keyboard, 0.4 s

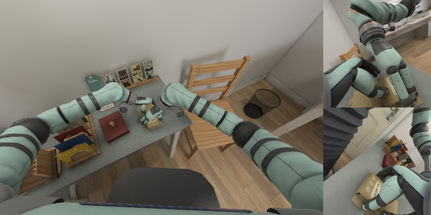R -45 566 287, -5 100 4, -93 -4 -38, 69, tips 12 -2 104, 18 80 105, 4 80 105. L -45 548 323, 33 88 -34, -88 16 -45, 40, tips 13 -13 105, 18 -66 106, 4 -65 106. Base. Head 2 52. Camera 583, 0 84 55, 100 0 0

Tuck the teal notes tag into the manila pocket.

R> z6 thumb 0 -5 0 index 0 5 0 middle 0 5 0 L> a1 r12 thumb 0 1 0
